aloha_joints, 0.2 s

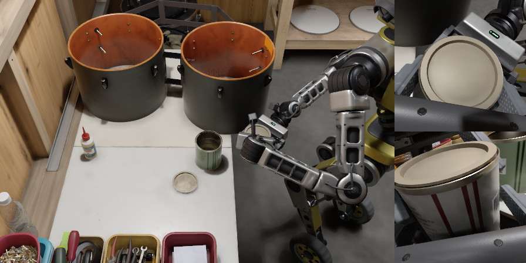R joints 35 -19 -91 65 -99 7 -46, 226 384 60, -4 98 -17, 100 4 0, 110. L joints -43 31 55 119 -77 92 -74, 228 371 100, 40 -67 -62, -86 -52 0, 91. Torso joints 361. Camera -286 1159 1164, 47 -47 -75, -70 -71 0
[-0.757, 0.537, 0.964, 2.078, -1.336, 1.598, -1.294, 0.83, 0.613, -0.337, -1.586, 1.131, -1.732, 0.118, -0.803, 1.00, 0.361]

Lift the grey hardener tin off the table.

[-0.758, 0.537, 0.967, 2.078, -1.334, 1.599, -1.294, 0.74, 0.613, -0.337, -1.586, 1.130, -1.729, 0.117, -0.805, 0.69, 0.361]
